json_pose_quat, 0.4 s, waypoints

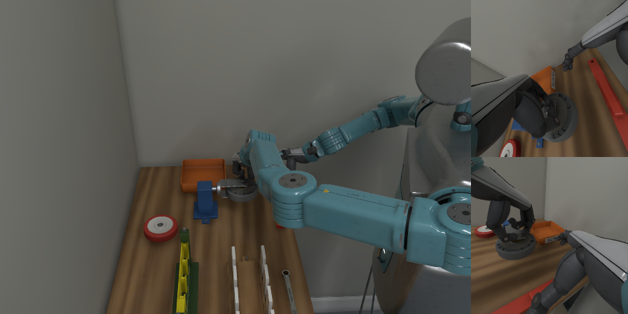R 470 -220 960, 32 50 -80, 87 -48 5, 96, tips 15 -36 107, 21 130 107, 4 130 108. L 544 -156 982, 0 0 -100, -73 68 0, 3, tips 18 -34 106, 18 -61 108, 6 -44 74. Base. Camera 246 848 1745, 26 -80 -54, -95 -31 0
{"right": {"position": [0.470, -0.220, 0.960], "rotation": [0.138, -0.814, -0.489, -0.282], "gripper": 0.096, "thumb": [0.015, -0.036, 0.107], "index": [0.021, 0.130, 0.107], "middle": [0.004, 0.130, 0.108]}, "left": {"position": [0.544, -0.156, 0.982], "rotation": [0.002, 0.398, -0.918, -0.001], "gripper": 0.003, "thumb": [0.018, -0.034, 0.106], "index": [0.018, -0.061, 0.108], "middle": [0.006, -0.044, 0.074]}, "base": [0.000, 0.000, 0.000]}

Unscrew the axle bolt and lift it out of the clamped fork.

{"right": {"thumb": [0.014, -0.037, 0.107]}, "left": {"position": [0.541, -0.152, 0.982], "rotation": [-0.003, 0.398, -0.918, 0.000], "gripper": 0.004, "thumb": [0.018, -0.033, 0.106], "middle": [0.006, -0.044, 0.075]}}
